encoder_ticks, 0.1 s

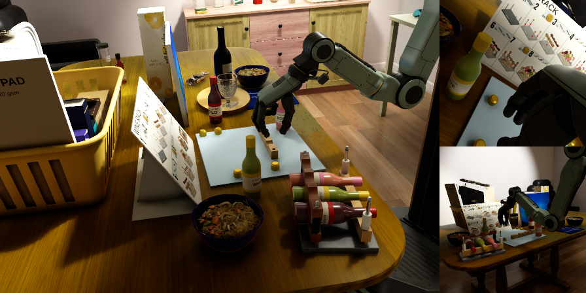R joints 12 14 113 -7 -89 10, 623 -126 144, 1 0 -100, 91 -41 1, 30, tips 19 31 149, 31 80 150, 8 80 150, -13 48 79. Torso joints 624. Base. Camera 1233 747 666, -39 -79 -47, -88 47 -6
2190,2204,3328,1967,1031,2157,30,19,31,149,31,80,150,8,80,150,-13,48,79,624,0,0,2048

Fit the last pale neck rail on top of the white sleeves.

2267,2189,3323,2021,1057,2087,30,20,31,149,31,81,150,8,80,150,-13,49,79,624,0,0,2048
